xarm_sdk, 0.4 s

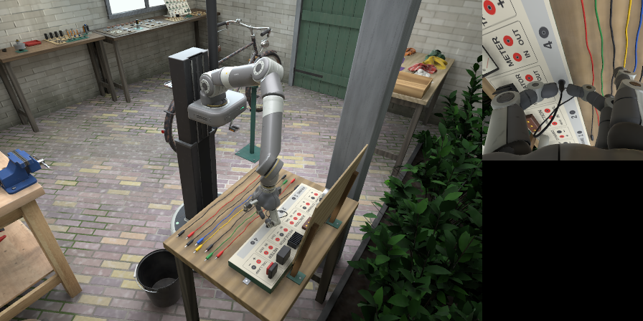R 576 -367 81, -1 0 -100, -91 42 0, 14, tips 0 -20 156, 30 100 175, 0 17 159, -30 100 175. Base. Camera 974 -1177 1039, -43 68 -59, 84 54 1
arm.set_servo_cartesian([576.1, -366.6, 80.8, 179.7, -0.4, -114.6])
arm.set_gripper_position(76)
arm.move_thumb(0.0, -19.9, 156.3)
arm.move_index(30.3, 99.9, 174.6)
arm.move_middle(0.0, 17.0, 158.9)
arm.move_ring(-30.3, 99.8, 174.7)
base.move(0.0, 0.0, 0.0)

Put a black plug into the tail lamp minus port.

arm.set_servo_cartesian([586.1, -322.9, 150.1, 187.3, 4.7, -109.2])
arm.set_gripper_position(114)
arm.move_thumb(0.0, -22.5, 157.6)
arm.move_index(30.3, 122.1, 159.3)
arm.move_middle(0.0, 21.3, 160.4)
arm.move_ring(-30.3, 122.3, 159.6)
